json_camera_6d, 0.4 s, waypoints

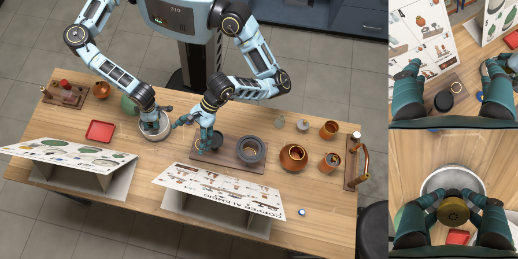R -165 -33 1261, 5 39 92, 0 92 -39, 28, tips 19 -22 130, 19 22 130, -19 22 130, -19 -22 130. L -11 25 1059, -41 70 58, -68 -66 32, 112, tips 19 66 131, 19 -66 131, -19 -66 131, -19 66 131. Base. Camera 1214, -5 -39 -92
{"right": {"position": [-0.165, -0.033, 1.261], "rotation": [0.999, -0.017, -0.050, -0.004, 0.922, -0.387], "gripper": 0.028, "thumb": [0.019, -0.022, 0.130], "index": [0.019, 0.022, 0.130], "middle": [-0.019, 0.022, 0.130], "ring": [-0.019, -0.022, 0.130]}, "left": {"position": [-0.011, 0.025, 1.059], "rotation": [-0.607, 0.264, -0.750, -0.679, -0.662, 0.317], "gripper": 0.112, "thumb": [0.019, 0.066, 0.131], "index": [0.019, -0.066, 0.131], "middle": [-0.019, -0.066, 0.131], "ring": [-0.019, 0.066, 0.131]}, "base": [0.000, 0.000, 0.000]}

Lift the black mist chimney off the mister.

{"right": {"position": [-0.165, -0.032, 1.262], "rotation": [0.591, 0.731, -0.343, -0.805, 0.564, -0.186], "gripper": 0.032, "thumb": [0.019, -0.024, 0.131], "index": [0.019, 0.024, 0.131], "middle": [-0.019, 0.024, 0.131], "ring": [-0.019, -0.024, 0.131]}, "left": {"position": [-0.011, 0.025, 1.059], "rotation": [-0.606, 0.263, -0.750, -0.679, -0.662, 0.317], "gripper": 0.112, "thumb": [0.019, 0.066, 0.131], "index": [0.019, -0.066, 0.131], "middle": [-0.019, -0.066, 0.131], "ring": [-0.019, 0.066, 0.131]}, "base": [0.000, 0.000, 0.000]}
